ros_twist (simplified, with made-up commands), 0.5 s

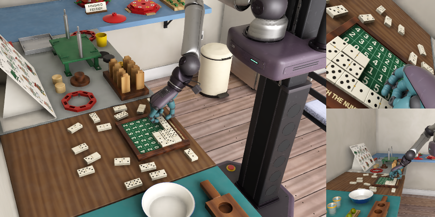R 398 -80 16, 0 0 -100, 100 2 0, 15, tips 18 26 107, 17 68 108, 6 44 74, -10 40 64, -22 39 59. Base. Camera 910 896 869, -38 -72 -58, -89 45 3

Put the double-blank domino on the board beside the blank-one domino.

twist: {linear: {x: 0.023, y: -0.076, z: 0.042}, angular: {x: 0.00, y: -0.01, z: -0.44}}
gripper: {position: 0.017}
thumb: {thumb_x: 0.000, thumb_y: 0.000, thumb_z: 0.000}
index: {index_x: 0.000, index_y: -0.001, index_z: -0.002}
middle: {middle_x: 0.000, middle_y: 0.000, middle_z: 0.000}
ring: {ring_x: 0.000, ring_y: 0.000, ring_z: 0.003}
little: {little_x: 0.000, little_y: 0.000, little_z: 0.000}
cmd_vel: {linear: {x: 0.000, y: 0.000}, angular: {z: 0.000}}
